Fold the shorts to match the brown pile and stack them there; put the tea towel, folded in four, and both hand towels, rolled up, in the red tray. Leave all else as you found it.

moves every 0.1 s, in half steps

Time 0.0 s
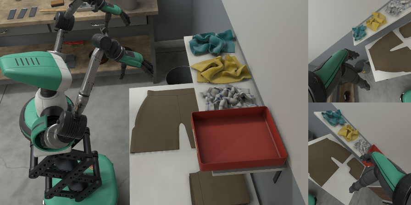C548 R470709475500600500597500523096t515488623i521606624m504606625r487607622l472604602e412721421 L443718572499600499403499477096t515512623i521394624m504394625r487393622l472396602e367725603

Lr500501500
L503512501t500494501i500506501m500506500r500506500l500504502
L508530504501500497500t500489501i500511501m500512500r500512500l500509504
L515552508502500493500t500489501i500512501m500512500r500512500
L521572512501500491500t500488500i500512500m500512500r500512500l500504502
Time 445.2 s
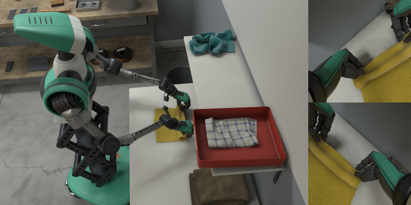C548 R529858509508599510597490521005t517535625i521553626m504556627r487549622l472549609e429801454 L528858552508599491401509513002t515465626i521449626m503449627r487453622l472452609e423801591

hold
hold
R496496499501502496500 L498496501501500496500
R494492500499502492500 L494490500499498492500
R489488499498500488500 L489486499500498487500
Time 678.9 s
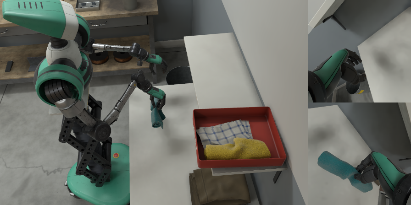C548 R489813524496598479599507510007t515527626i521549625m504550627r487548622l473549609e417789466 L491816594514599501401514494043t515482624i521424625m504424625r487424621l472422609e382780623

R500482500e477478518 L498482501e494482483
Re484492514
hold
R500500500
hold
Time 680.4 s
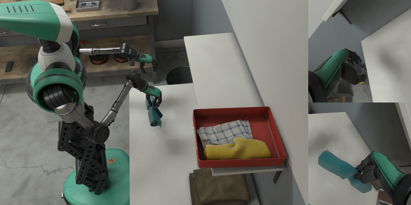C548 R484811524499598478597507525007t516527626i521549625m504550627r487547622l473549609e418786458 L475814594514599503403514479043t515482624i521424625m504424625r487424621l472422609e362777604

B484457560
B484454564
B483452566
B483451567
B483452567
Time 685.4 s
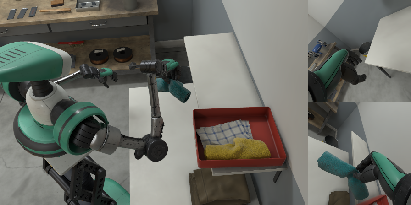C548 R507732491526596508536482591005t520530626i521551626m504549626r487547622l473549609e486760418 L420814570510599510430514430043t515482624i521424625m504424625r487424621l472422609e319777517

R540454455500490500500e537448441
R542458454498488501500e531446437
R543462452496488501500e526446432
R545464447496488501500e518448435
R548466443496488501500e511460450
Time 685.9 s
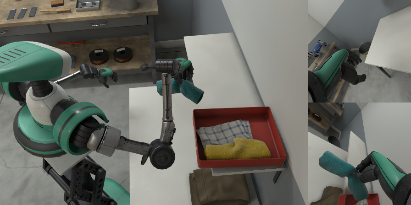C548 R519721478525597508526485595005t521530626i521551626m504549626r487547622l473549609e494745401 L420814570510599510430514430043t515482624i521424625m504424625r487424621l472422609e319777517

R550468443496488501500e507462453
R552474442494488502500e505462454
R554478442494488502500e502468463
R553484444496488501500e501478477
R553490444494488502500
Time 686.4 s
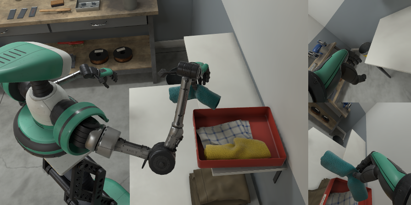C548 R533716462522597507516489598005t522530626i521551626m504548626r487547622l473549609e495737391 L420814570510599510430514430043t515482624i521424625m504424625r487424621l472422609e319777517

R554498446492488501500e499472473
R556498447492490501500e499466473
R558498447492490501500
R558498447492490501500
R559500450492490501500
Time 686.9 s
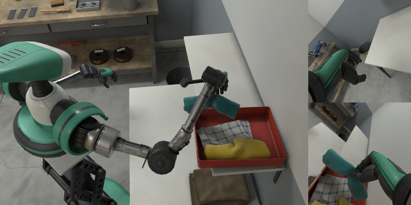C548 R549715448521598502506497600004t522530626i521551626m504548626r487547622l473549609e496729387 L420814570510599510430514430043t515482624i521424625m504424625r487424621l472422609e319777517

R562500454492490501500
R564504459491492499500
R564506464489494499500
R552508474491496499500
R537508483493496498500
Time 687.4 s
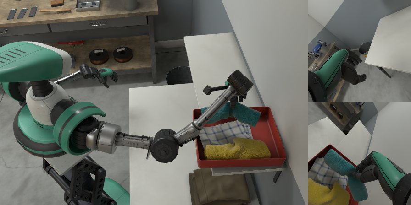C548 R565717439520598497499504600004t523530626i521551626m504547626r487547622l473549609e498721394 L420814570510599510430514430043t515482624i521424625m504424625r487424621l472422609e319777517

R518504492
hold
hold
hold
hold
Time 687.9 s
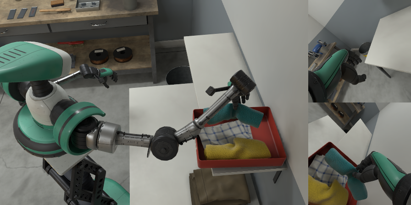C548 R566717438521598495499505600004t523530626i521551626m504547625r487547622l473549609e499720395 L420814570510599510430514430043t515482624i521424625m504424625r487424621l472422609e319777517

hold
hold
R500500500
hold
hold
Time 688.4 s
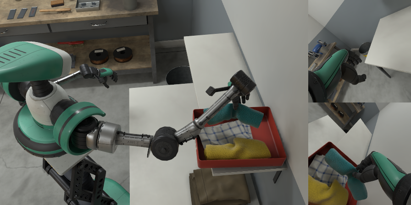C548 R566718438521598495499505600004t523530626i521551626m504547625r487547622l473549609e499720395 L420814570510599510430514430043t515482624i521424625m504424625r487424621l472422609e319777517

hold
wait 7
R498504501498494501500
R497508503498488501500
R493516504497482499500
R493522504496476499500
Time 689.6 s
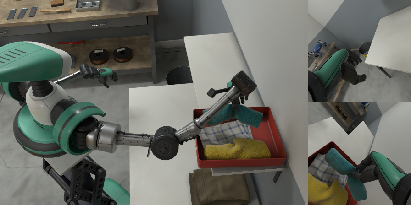C548 R565720439522598496491506599004t523530626i521551626m504547625r487547622l473549609e499720396 L420814570510599510430514430043t515482624i521424625m504424625r487424621l472422609e319777517

R493528504496474499500
R493528504496476501500
R493532504496480499500
R493534504496484499500t493519495
R495536504496486499500
